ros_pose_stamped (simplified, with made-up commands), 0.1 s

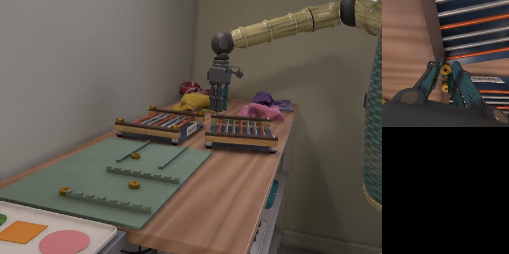R 733 -453 93, 0 0 -100, 8 100 0, 22. Base. Camera 147 862 366, 46 -86 -24, -88 -48 5
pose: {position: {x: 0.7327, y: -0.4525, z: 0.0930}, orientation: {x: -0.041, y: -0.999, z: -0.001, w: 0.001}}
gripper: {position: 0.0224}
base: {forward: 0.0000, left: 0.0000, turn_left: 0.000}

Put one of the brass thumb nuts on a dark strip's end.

pose: {position: {x: 0.7416, y: -0.4554, z: 0.0894}, orientation: {x: -0.041, y: -0.999, z: -0.001, w: 0.001}}
gripper: {position: 0.0147}
